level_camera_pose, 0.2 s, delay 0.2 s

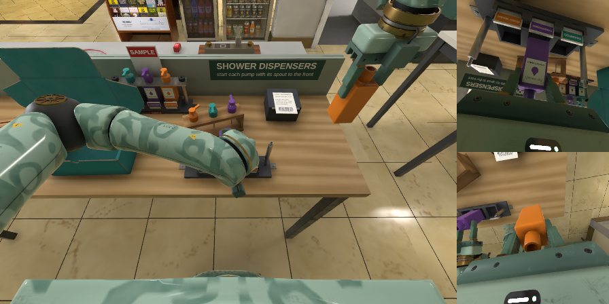R 274 257 339, 0 100 1, 100 0 8, 47. L -1 412 310, -2 73 68, -100 -1 -1, 47. Base. Head 0 55. Camera 1350, 0 82 57, 100 0 0
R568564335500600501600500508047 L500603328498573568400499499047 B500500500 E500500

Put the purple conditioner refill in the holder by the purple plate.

R568564335500600501600500508037 L500609328498573568400499499037
